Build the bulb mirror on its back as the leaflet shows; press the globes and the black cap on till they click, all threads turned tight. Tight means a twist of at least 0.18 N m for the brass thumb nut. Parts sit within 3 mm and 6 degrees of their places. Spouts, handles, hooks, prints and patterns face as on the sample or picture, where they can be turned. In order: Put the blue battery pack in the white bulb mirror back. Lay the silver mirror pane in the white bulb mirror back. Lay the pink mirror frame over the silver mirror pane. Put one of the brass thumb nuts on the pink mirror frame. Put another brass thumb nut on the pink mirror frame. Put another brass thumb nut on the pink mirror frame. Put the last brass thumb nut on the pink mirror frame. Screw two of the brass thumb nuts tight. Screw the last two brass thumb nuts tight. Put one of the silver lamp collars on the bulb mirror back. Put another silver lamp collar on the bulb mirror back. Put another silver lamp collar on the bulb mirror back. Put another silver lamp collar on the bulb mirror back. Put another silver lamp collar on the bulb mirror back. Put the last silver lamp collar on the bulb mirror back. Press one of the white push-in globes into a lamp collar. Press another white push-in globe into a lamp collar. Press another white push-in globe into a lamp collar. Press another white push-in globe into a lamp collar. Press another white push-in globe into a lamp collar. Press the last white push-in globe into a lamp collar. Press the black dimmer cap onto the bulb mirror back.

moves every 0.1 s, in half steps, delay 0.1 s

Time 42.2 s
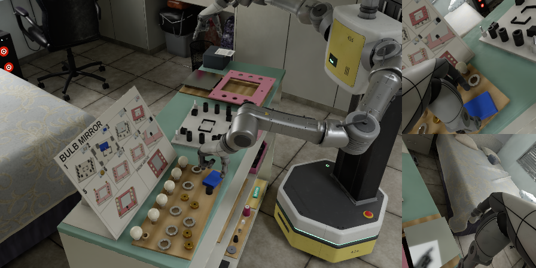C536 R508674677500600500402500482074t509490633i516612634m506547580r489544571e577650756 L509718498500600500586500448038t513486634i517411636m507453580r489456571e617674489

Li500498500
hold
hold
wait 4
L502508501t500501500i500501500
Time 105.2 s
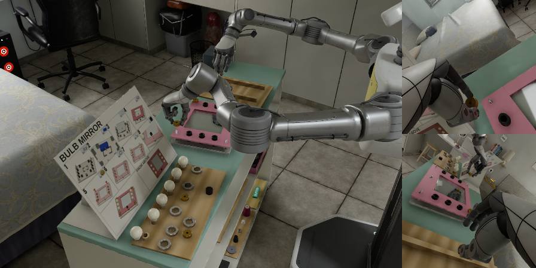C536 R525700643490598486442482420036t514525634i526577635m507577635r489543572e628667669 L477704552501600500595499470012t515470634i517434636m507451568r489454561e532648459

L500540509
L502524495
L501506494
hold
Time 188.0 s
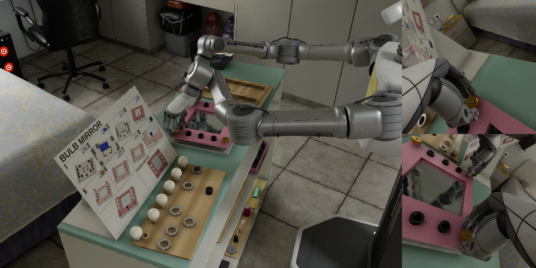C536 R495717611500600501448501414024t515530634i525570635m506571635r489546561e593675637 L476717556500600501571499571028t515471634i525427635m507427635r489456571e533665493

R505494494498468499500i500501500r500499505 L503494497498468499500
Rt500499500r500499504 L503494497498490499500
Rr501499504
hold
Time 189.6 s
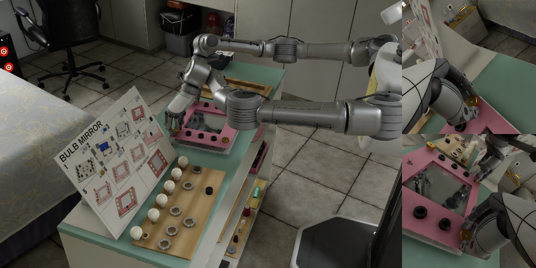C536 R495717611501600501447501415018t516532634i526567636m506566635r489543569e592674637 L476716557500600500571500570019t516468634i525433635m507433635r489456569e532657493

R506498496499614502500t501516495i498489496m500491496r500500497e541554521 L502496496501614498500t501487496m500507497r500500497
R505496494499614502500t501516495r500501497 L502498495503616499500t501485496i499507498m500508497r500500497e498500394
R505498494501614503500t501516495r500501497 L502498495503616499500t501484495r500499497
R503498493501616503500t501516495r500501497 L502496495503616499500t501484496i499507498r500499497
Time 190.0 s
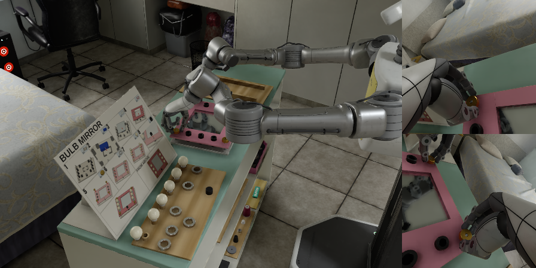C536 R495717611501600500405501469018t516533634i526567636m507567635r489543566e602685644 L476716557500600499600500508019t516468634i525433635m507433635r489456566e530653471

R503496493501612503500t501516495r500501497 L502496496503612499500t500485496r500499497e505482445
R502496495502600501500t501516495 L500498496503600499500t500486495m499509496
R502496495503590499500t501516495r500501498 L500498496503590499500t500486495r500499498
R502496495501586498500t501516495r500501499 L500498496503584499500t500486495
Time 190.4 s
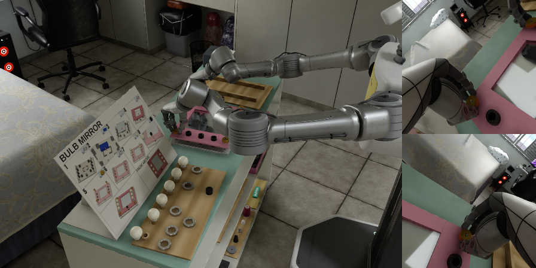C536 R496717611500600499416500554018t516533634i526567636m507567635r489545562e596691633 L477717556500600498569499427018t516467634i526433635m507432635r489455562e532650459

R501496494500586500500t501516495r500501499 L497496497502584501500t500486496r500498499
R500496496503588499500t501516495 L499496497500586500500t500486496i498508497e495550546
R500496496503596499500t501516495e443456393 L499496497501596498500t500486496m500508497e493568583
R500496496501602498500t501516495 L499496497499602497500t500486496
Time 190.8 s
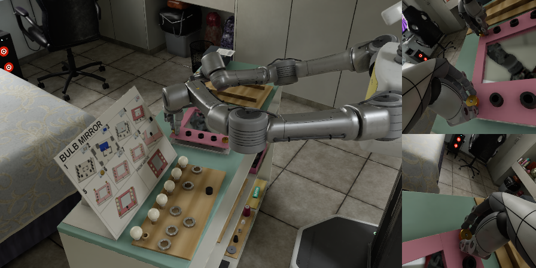C536 R496717610500600499463501593018t516533634i526567636m507567635r489546560e587690616 L476716556499600499514499401018t516467634i526433635m506433635r489453560e531653462

R502496496503572499500t501516495 L503498499502572496500t500486496i499510497
R508496497503532499500t501517495 L506496501501532498500t499487496
Rt501516495 L506496501t499486496
Rt501516495 Lt499486496i498509497
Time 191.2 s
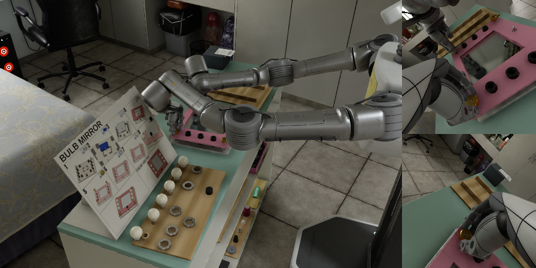C536 R495717610500600500512500599018t516533634i526567635m507566635r489546560e579681600 L476716556500600500465500406018t516467634i526432635m506433635r489453560e531659477

Rt501516495 Lt499486496
Rt501516495 Lt499486496
Rt501516495 L506496501t499486496
Rt501516495 L510496502t499486496
Rt501516495 Lt499485496
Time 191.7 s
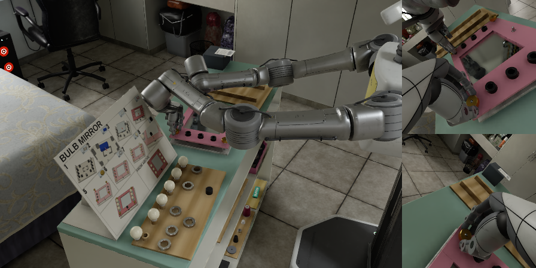C536 R495717610500600500512500599017t516533634i527567635m507566635r489546560e579681600 L476716556500600500465500406018t516467634i526433635m506434635r489453560e531659478

Rt502516495 Lt499485496i499508498
Rt502516495 Lt499484496m500506498
Rt502516495 Lt499484495i499507498
Rt502516495 L506496501t499484495
Rt502516495 Lt499484495
Rt502516495 Lt499484495
Rt502516495 Lt498484495
Rt502515496i498490497m499493497 Lt498486496
R507496499500498500500t501507499i499495499m500497499 L508496501500498500500t499494498i499503499m500502499
R507496499500494500500t500499500i500501500m501500500 L508496501500494500500t500501500i500499500m500499500
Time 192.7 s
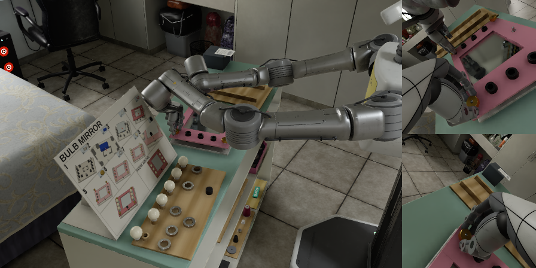C536 R495717610500600500512500599017t516533634i527567636m507566635r489546560e579681600 L476716556500600500465500406018t516468634i526434635m506434635r489453560e531659477

R507496499499464497500m500501500 L508496501500466500500
R507496499499428497500 L506496501500428500500i500499500m500499500
R506496501500408500500t500499500i500500499m500501500 L507496499500408500500t500499500i500498500m500499500
R504498500500406500500t500498500i500500499m500502500e547528596 L506498501502406501500t500501500i500498500m500498500e505470434
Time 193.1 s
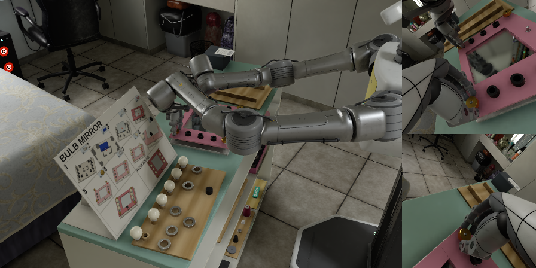C536 R495717610501600500487500599021t515532634i527570636m507568635r489546560e583686608 L476716556500600499489499401022t515470634i526433635m506432635r489453560e531658469

R504500500498410499500t499496500i499501499m500504500 L506500501504408502500t500502500i500497500m500498499e505486456
R502500501498410499500t500497500 L505498502504410502500
R502498501497408501500 L504498502502408501500t500501500
R504498502497404501500 L504498502501404503500
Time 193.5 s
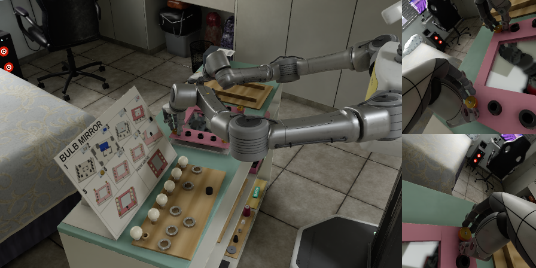C536 R496717610501600501428500570027t515529634i527573635m507571635r489546560e593691627 L477716556501600499553499415026t515472634i526430635m506429635r489453560e532655457

R504498502498400499500 L505498502501398503500t500499500
R504496502498398499500m501499499 L504498502501396503500
R501496503496398500500 L502498501499396502500m500502500e493520584
R501496503496398500500m501497499 L502498501499396502500m500503500
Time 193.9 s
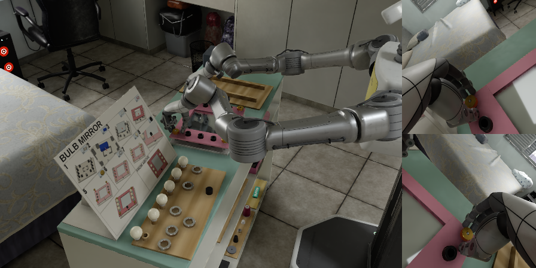C536 R496717610501600502400501506029t515528634i526573635m507574636r489546560e601689640 L477716556501600501595499470027t515471634i526429635m506427635r489453560e531659463

R501496503497398501500m500497499 L504496502497396501500e500510607
R502496501498398499500m500497499 L504498502497394501500m500503499
R500494500496400498500m500497499 L504496502497398501500m500503499
R501494498496408498500m500496499 L504498500497406501500e518502611
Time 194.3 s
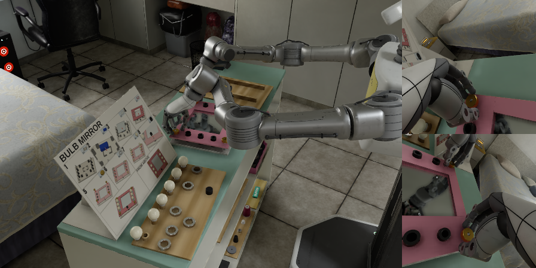C536 R496717610500600502423501437028t515528634i526572635m507573635r489546560e599680643 L477716557500600501590499543026t515471634i526429635m506428636r489453560e531662482

R501494498498416499500 L504500500498414499500m500503499e520474606
R503494497500436500500 L504496500497436501500m500503499e519466583
R506494496500468500500 L504494500497468501500
hold
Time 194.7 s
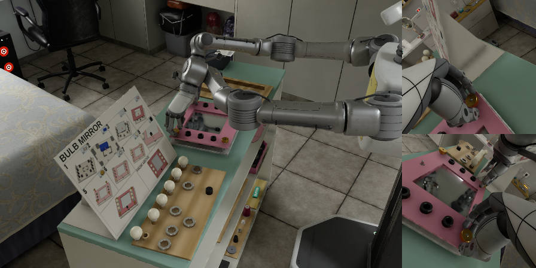C536 R495717610500600500471500404027t515528634i526572635m507570634r489546560e586668629 L477717557500600500551499586026t515471634i526428635m506429635r489453560e534659501

hold
Rm499499500 L504496500i500502500m499503499
R503498499t501503500i499497500m499501500r500497511 L503498499t501497500i500501500m501500500r500504511
R501500498t501505500i499496500 L499502497t501495500i499500500
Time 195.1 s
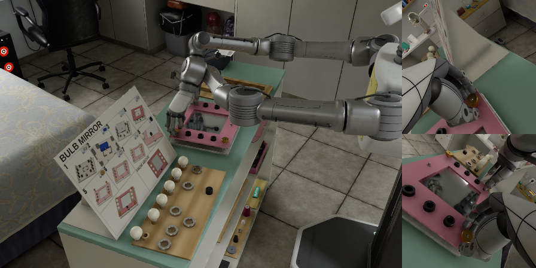C536 R495717610500600500475500403027t515528634i526572635m507571635r489546560e585667628 L477716557500600500548500588026t515471634i526428636m506430635r489453560e535658502

R501500498i500496500 L499504497
R502500496t501504500i500496500m500501501 Lt501496500r500500503
R503498497500502500500t500504499i500499500m500499500 L501500498502502501500t501496500
Rt501514496i499494498m500494498r500501498 Lt500497499i500503499m500502499
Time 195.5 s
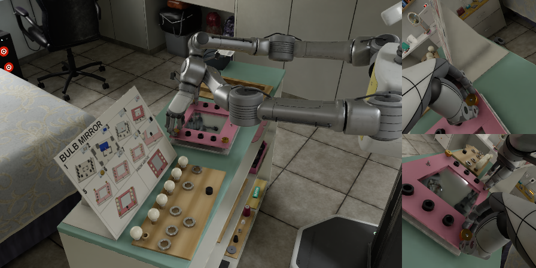C536 R494717610500600500475500403022t515532634i526569635m506572635r489543571e584667626 L476717557500600500548500588022t516466634i525428636m507429635r489457571e535658503

R505498498500502500500t502524491i498489496m500489495r500500497 L501500498500502500500t501489497i500507499m499507498r500499498
R503498497500504500500t503529489i498486495m500488495 L503498499500504500500t502481493i499510497m499510496r500500497
R503498497502508501500t503528489r500500497 L503498499500508500500t502480493i499510497m499510496r500500497
R504496495501514503500t503528489i497485495m499489496r500500497 L503498499500514500500t502478492i498511497m500511496r500500497
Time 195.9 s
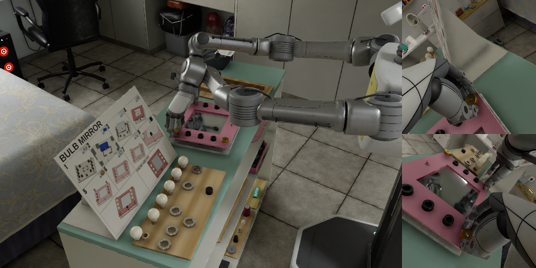C536 R495717611501600500473500404017t516535634i526568635m507568634r489543569e584667626 L476717557500600500549500587019t516465634i526430635m506430635r489456569e535658502

R503498497499532502500t503529489r500500497 L503498499500530500500t501481493i499509497m500510496r500500497
R503498497500556500500t503529488r500501497 L503498499500554500500t501482493r500500497
R503498497500572500500t503526490i498487496m500491497r500501497 L503498499500572500500t501482493r500500497
R503498497499578502500t503529488i498485495m500490496r500501497 L503498497502580501500t501479492i498511497m500511496r500499497e486486419
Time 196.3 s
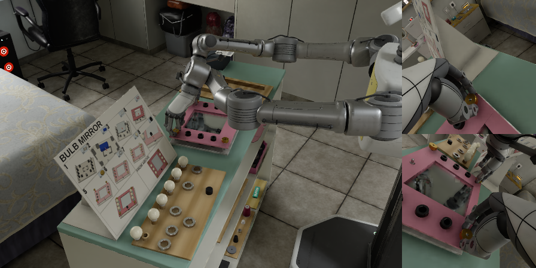C536 R495717610501600501451501413017t516534634i526568635m506568634r489544565e591673635 L476717557500600499568500574018t516464633i526430635m506430635r489457566e533658495

R503496497499580502500t503529489r500501497 L503498497503580499500t502476491i498512497m500513495r500499497
R503498497499580502500t503529489 L503496499501578498500t502473489i498513496m500514494r500499497
R503498497499578502500t503528489r500501498 L503498499500578500500t502473489r500499498e499490429
R505498498499578502500t503528489r500501499 L503498499502580501500t502476491i498511497m500512495
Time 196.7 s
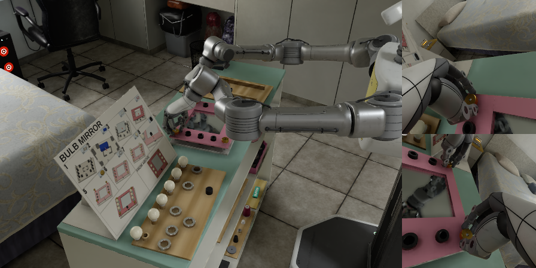C536 R495717610501600501412501453017t516535634i526567635m506568634r489545561e600680644 L477717556500600499597500525017t516464633i526431635m506430635r489455562e531655478

R503498497500580500500t503528488m500489495 L503496499503580499500t501480493i498508497m500510496r500499499
R503498497500580500500t502528488 L503498499503578499500t501482494i498508498r499498499
R503498497500580500500t502528488 L503498499503578499500t501479492i498510497m500511496e503492455
R503498497502580501500t502528488 L504498500501580498500t501480493i498509497m500510496
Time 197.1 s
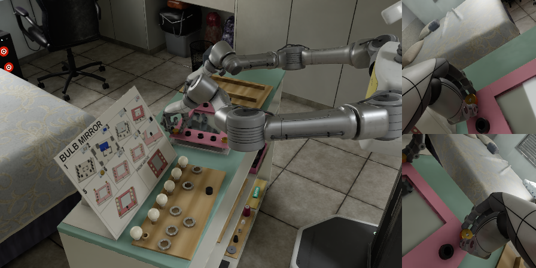C536 R495717610500600500400500507017t516535634i527567635m506568634r489546560e601686642 L477717556500600499595500469017t516464634i526431635m506430635r489454560e531653464

R503498497503580499500t502528488 L504498500501580498500t501477491i498511496m500512495
R503496497501580498500t502528489 L504498500503580499500t501474490i498513496m500513495
R503496499501564498500t502527489 L504496500502562501500t502473489m500514494
R503496499503534499500t502527489m500487495 L504496502502532501500t501473489
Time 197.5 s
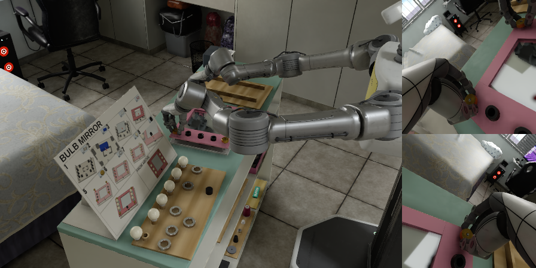C536 R495717610500600499420500560017t516535633i527567635m506569634r489546560e595689632 L477717556500600500563499422017t516464633i525431635m506431635r488453560e532649458

Rt502527489 Lt501473489
R504498500501502498500t502527489 Lt501473489
Rt502527489 Lt501473489
R503496499t501514496i498492498m500493498 Lt500486495i499507498m501507497
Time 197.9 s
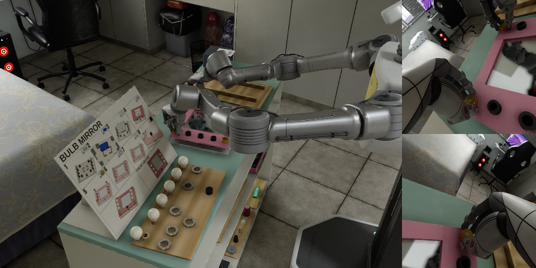C536 R495717610499600500430499571017t516535633i527567635m506569635r489546560e593690628 L477717556500600501551500414017t516464633i525431635m505431634r488453560e532648458

R501498498t500499500i500499500m500499500 L503496499499498502500t500501500i500501500m500501500
R501498498501498498500i500501500m500501500 Li500499500m500499500
L503498499498498499500
Rt500500499i500501500m500501500 Lt500500499i500499500m500499500
R503498499498498499500i500501500 L502498501500498500500i500499500m500499500
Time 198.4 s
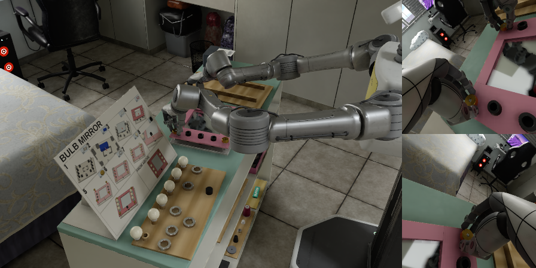C536 R495717610500600501429499570021t516533634i527568635m506571635r489546560e592689628 L477717556500600500552500415021t516466634i525429635m505429635r488453560e532648458

Rt500497500i500504500m500503500 Lt500501500i500498500m500498500
Rm500503499
Rt500498500i500502500 Li500500499m500499500
Rt500498500m500501500r500499503 Li500502500m500501500
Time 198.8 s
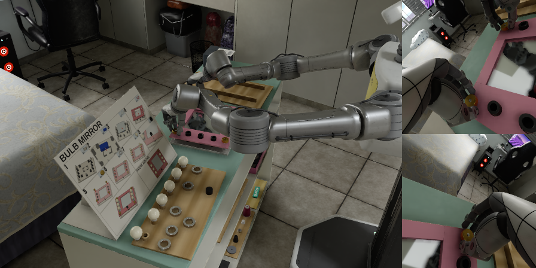C536 R495717609500600500428500570026t515531633i527572635m506574635r489546560e592689628 L477717556500600500553500415024t516468634i525427635m505428635r488453560e532649458

Ri499500500m500499501r500498506 Lm500502500
Rt500499501m500498501r501497507
Rt500499501r500498507
R500498504 L500498500
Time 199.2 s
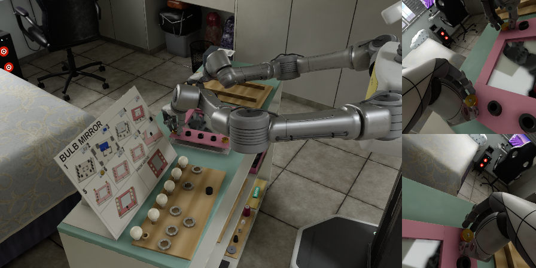C536 R495717609500600500428500570028t515529634i526572635m506574635r489544566e592689628 L476717556500600500553500415023t516468634i525429635m505429635r488453560e532649458

Rr500500503
Rm501500500
hold
Rr500500501 L503498499
Rt500502500i499498500m500498500 Lt500502500m501500500r501504511
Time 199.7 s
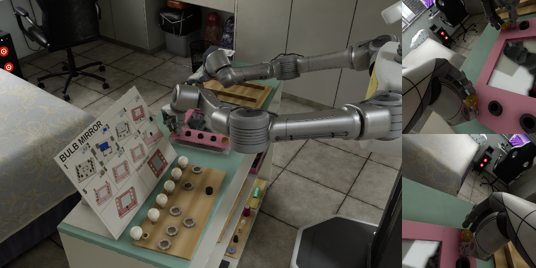C536 R495717610500600500428500570028t515529634i526572635m507573635r489543571e592689628 L476717556500600500553500415023t516468634i525429635m505429635r488453560e532649458

R503500503t501505500i500495500m500495500 L504498502i500499500m501504500
R505500504t501505500i500495500m500495500 L505496504
R505498504500502500500t501505500i500495500m500495500 L505496504m501504500
Rt500499500i500494500m500499500 L505498502500502500500t501491498i500504499m500503498r500499500
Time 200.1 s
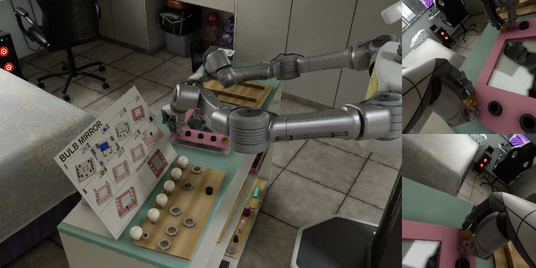C536 R495717610500600500428500570022t515531634i526569636m507570635r489543571e593689628 L476717556500600500553500415024t515469634i525429635m506431635r489457570e532649458

R504498502502502501500t501511497i499495498m499495498r500500499 Lt502480494i499510497m500507496r500500497
R504498500502502501500t502523492i498491496m499490495r500500497 L504498500499502502500t501482495i499509498
R504498500500504500500t504534486i497487494m499486493 L504496502499504502500t500488497i499505499m500506498r500500497
R502498501t503532488r500500497 L504496502500506500500t501486496i499506499m500508497r500500497
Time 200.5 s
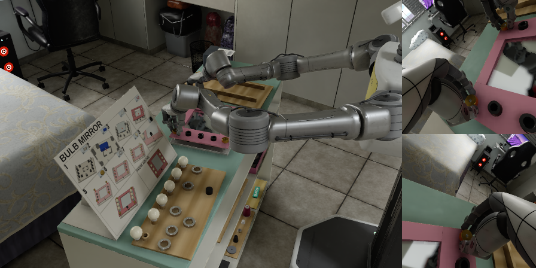C536 R495717610500600501429500571019t516532634i526566635m506567635r489543570e593689628 L476717556500600500552500415018t516466633i525431634m507432634r489457569e532649458

R502498501500510500500t503530488i497485495r500500497e497498492 L504496502500510500500t501483495i499508498m500509497r500500497e499496513
R502496501500518500500t503530488r500500497 L504496502500516500500t501482494m500509496r500500497
R502498501500528500500t503530488r500500497 L504496502500528500500t501480493i499509497m500511496r500499497
R503498499499538502500t503530488r500501497 L503496499500538500500t501477492i498511497m499512495r500499497
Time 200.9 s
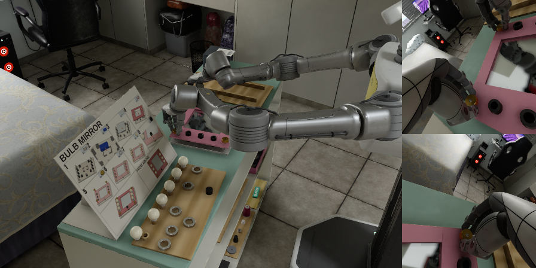C536 R495717610500600500435500576017t516533634i526566635m506567635r489543566e591689627 L476717556500600500546500411018t516466633i525432635m507432635r489457565e532648459

R503498499500544500500t503530488i498486495r500501497 L504496500500544500500t502474490i498512496m499513494r500499497
R503498499500546500500t503530488m500485494r500501497 L504496500500546500500t502475490r500499498
R504498500500546500500t502530488 L504496500500546500500t501476490i498514495
R504496500502544501500t502530488i497489496r500501498 L504496500500544500500t501476491r500498499
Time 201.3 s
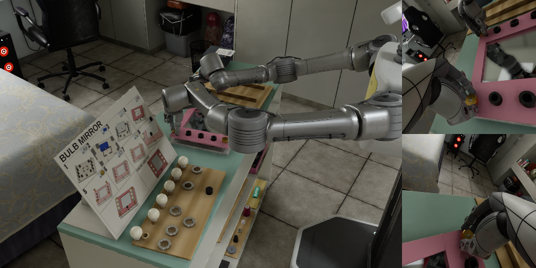C536 R495717610500600500459500591016t516534634i526564635m507568635r489544563e587688618 L476717556500600500518500402017t516464633i525431635m505433634r489455562e531651462

R504498500502530501500t502529488m498483493 L506496501500530500500t501477491
Rt502529488i498491496r500502499 Lt501477491
Rt502529488m498482492 L504496500497504501500t501476491m501512495
Rt502528489 Lt500476491
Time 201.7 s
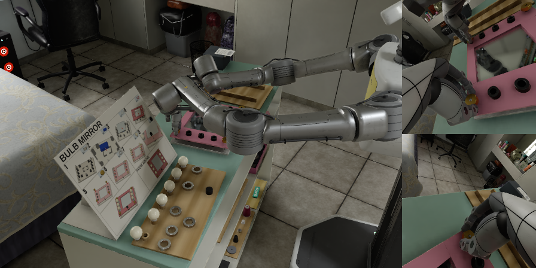C536 R495717610500600501479499598015t516535634i525563634m506570636r489545561e584687612 L476717556500600501497501400017t516464633i525430635m505433634r489453561e531654466

Rt502528489i498492497 Lt500476491
Rt502528488 Lt500481493i499512496m500509496
Rt501529488 Lt500493498i500505499m500504499
Rt501528488 Lt500501500i499500500m499500500
Rt501528489 Li499499500m500499500
Rt501528489 Lt500501500
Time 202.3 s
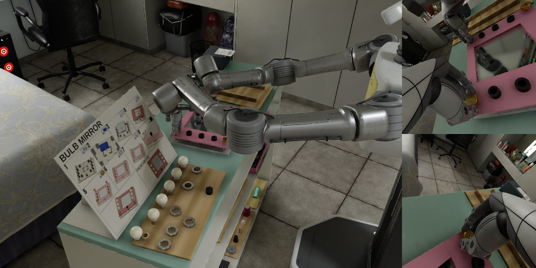C536 R495717610500600501479499598014t516535634i525562634m506569635r489547560e584687612 L476717556500600500497500400019t516465633i525429635m505432635r489453560e531654466

Rt501528489 Li500500499m501499500
Rt501528489 Lt500502500i500498500m500498500
Rt500528489i499493498 Lt500503500i500498500m500497500
Rt500528489 Lt500502500i500498500m500497499
Rt500528489m500481492 Li500499500m500499499
Rt500528488 L504498502t500502500i500501500m501499500r500502504
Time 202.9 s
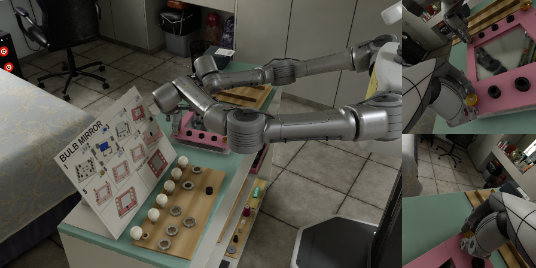C536 R495717610500600501479499598014t516535634i525561634m506569635r489547560e584687611 L476717556500600500496500400026t515469633i525425635m506428634r489453560e531654466

Rt500528488 Lt499503501i501502500r500501506
Rt499528488m500481491 Li501501500m501499501r500501506
Rt499528488i499494497 Lr500501506
Rt498521492i500497499m499484493r500500499 Lt500501500r500502505
